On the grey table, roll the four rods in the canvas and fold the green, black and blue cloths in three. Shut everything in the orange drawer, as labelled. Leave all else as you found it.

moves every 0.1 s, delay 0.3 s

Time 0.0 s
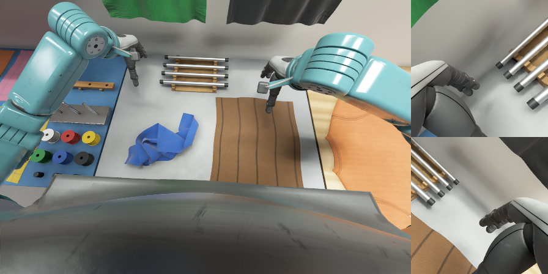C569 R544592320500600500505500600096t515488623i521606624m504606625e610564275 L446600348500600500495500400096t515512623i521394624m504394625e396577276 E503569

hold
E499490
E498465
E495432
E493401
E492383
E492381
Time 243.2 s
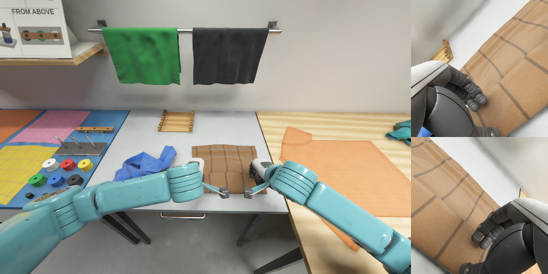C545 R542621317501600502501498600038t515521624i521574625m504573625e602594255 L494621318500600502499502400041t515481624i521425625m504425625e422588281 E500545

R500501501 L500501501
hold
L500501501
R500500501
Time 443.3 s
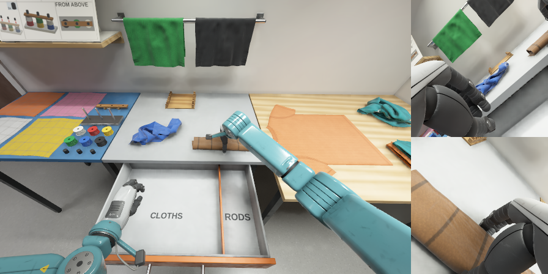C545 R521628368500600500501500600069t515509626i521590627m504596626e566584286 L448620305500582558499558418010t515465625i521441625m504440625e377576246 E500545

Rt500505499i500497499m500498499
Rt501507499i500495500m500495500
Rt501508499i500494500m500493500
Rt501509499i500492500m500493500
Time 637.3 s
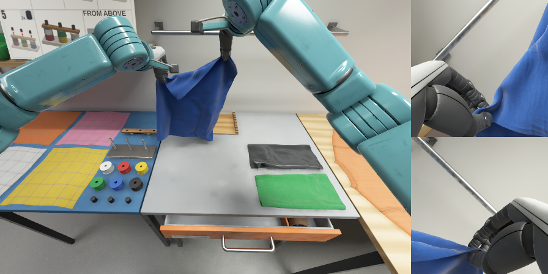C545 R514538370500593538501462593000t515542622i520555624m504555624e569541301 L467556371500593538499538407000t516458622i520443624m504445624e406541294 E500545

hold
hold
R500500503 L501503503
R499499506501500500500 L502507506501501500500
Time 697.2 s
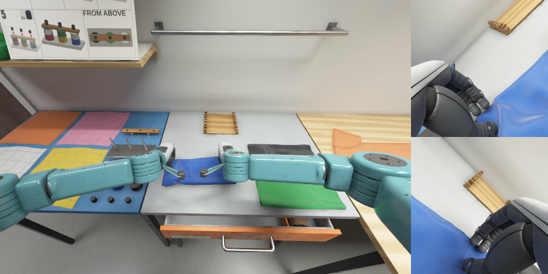C545 R517626343501598520502480598019t515530624i521564625m504564625e586569289 L467626342500598520498520402020t515470624i521436625m504436625e399574279 E500545

R500502501 L498502500
L497501500
Rt501499501 L496501500t500501501
L496501501
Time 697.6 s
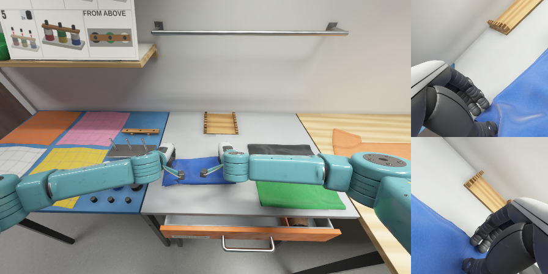C545 R517627343501598520502480598019t515530624i521564625m504564625e586570289 L467627342500598520498520402020t515470624i521436625m504436625e399574279 E500545

R501501500t501498501 L495501501t499501501
L495502501
L496502500t498502500
R500502500 L496502500
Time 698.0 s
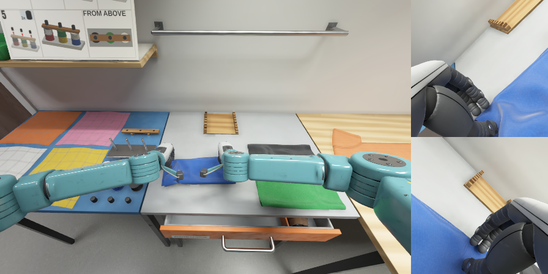C545 R517627344501598520502480598019t515530624i521564625m504564625e586570290 L466627342500598520498520402019t516470624i521436625m504436625e398573279 E500545

L495502500
L495501500t497503501
L496502500
L497502501t497504501
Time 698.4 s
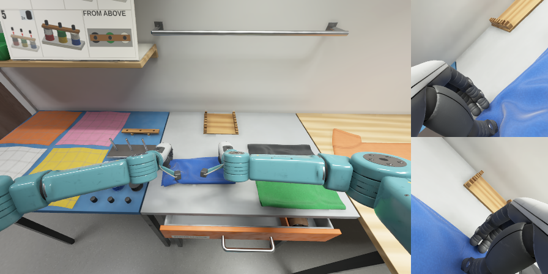C545 R517627343501598520502480598019t516530625i521564625m504564625e586570290 L464627342500598520498520402019t516469624i521436625m504436625e397573278 E500545

Rt499497500
hold
L498502500t497504500
hold
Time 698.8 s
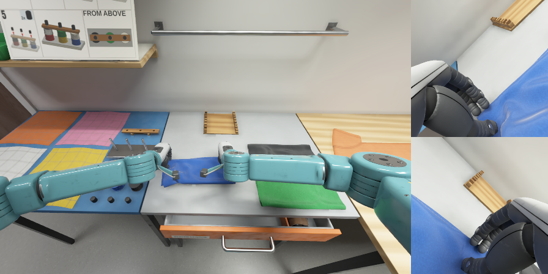C545 R517627343501598520502480598019t516530625i521564625m504564625e586570290 L463627342500598520498520402019t516470625i521436625m504436625e396573277 E500545

Lt496504500
hold
R501502498 L499502498
R502502495 L500502495
R503502492t498497501 L502503492
R504503489 L503503489
R505503488 L504504487500500500500t499503501
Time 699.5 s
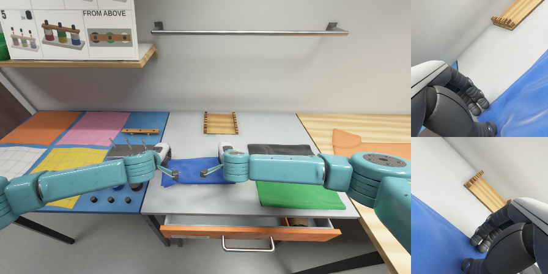C545 R517627343500598520502480598019t516530624i521564625m504564625e586570289 L463626342500598520498520402020t514471624i521436625m504436625e396573277 E500545

R506504486 L504504486t500504501
R506505485t497495501 L505504485
R506505484 L505505484t501506501
R507505483t497493501 L506505483
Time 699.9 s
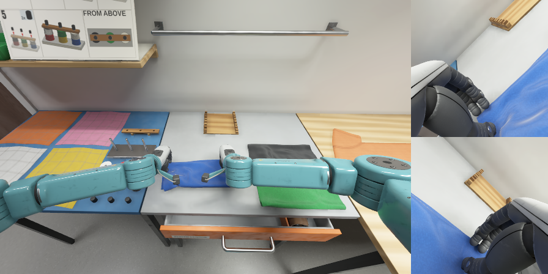C545 R518627339500598521502479598018t516531624i521564625m504564625e588571288 L464627338500598521498521402019t513470624i521436625m504436625e396574276 E500545

R507505482 L506505483
R507506481t498492501 L506505482t501508502
R507506481t498491502 L506506481
R507506481t498490502 L506506481t501509502
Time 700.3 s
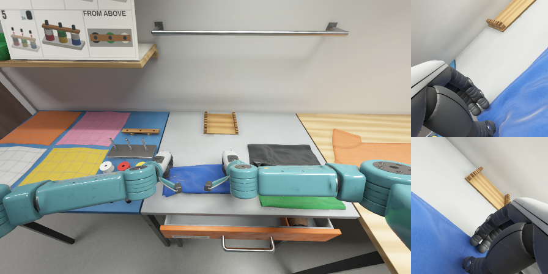C545 R520627333500598521502479598017t515532624i521564625m504564625e591572286 L466627332500598521498521402017t514468624i521436625m504436625e396576275 E500545

R507506481t498489502 L506506482t501510502
R507507481t498489502 L506506482t501511502
R507507482t499488502 L506506482t501512502
R507506482t499487502 L506506482
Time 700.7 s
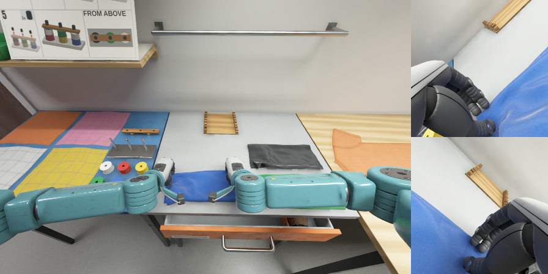C545 R523627325500598521502479598016t515533624i521564625m504564625e595574283 L469627325500598521498521402017t515467624i521436625m504436625e396579273 E500545

R506506482t499486502 L506506483t501513502
R505507484 L505506484
R505507485t499486502 L504506485
R505506486 L504506486t502513503
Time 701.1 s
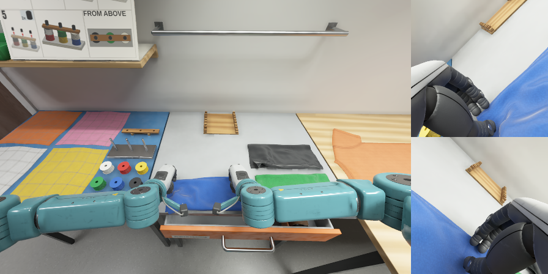C545 R525627318500598521502479598017t515532624i521564625m504564625e597575280 L471627318500598521498521402018t515468624i521436625m504436625e397581272 E500545

R505506487 L504506488
R504506491t499486502 L503506491
R503506495
hold
